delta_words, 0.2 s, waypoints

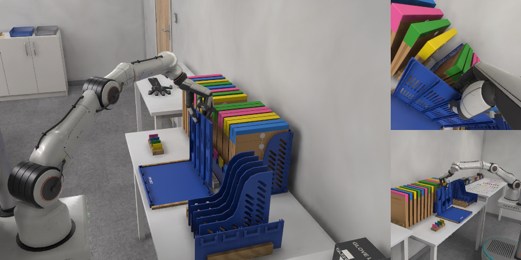R 25 666 1552, 8 97 -23, 96 -2 27, 6, tips 21 50 176, 33 78 178, 9 78 177, -14 61 79, -31 60 72. Base. Camera 958, 0 42 91, 100 0 0

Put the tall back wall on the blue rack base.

R down 4 near 11 tipaway 2 close 6t501519494i498492497m499488494r500500500l501500500 B500500500
